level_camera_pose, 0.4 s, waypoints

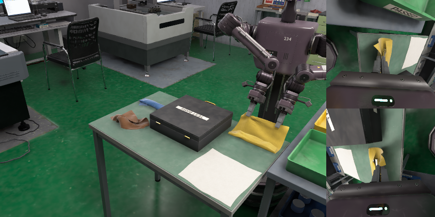R 451 709 1231, -36 85 -39, 57 53 63, 2. L 564 709 1125, -36 85 -39, -57 -53 -63, 2. Base. Camera 797, 1 48 88, 100 -1 0
R613677558464585461557553563002 L641677531464585461443447437002 B500500500

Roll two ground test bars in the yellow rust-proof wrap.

R613677557465585462558552563000 L641677531465586462442448437000
